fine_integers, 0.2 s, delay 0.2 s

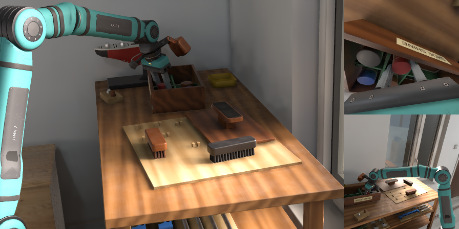R 833 203 872, 30 2 -95, -8 100 0, 46. Base. Camera -364 -1482 1472, 56 76 -33, 79 -61 -7
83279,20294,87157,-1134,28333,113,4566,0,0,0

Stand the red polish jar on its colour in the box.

83260,20334,86750,-1255,28322,124,5567,1,-8,1
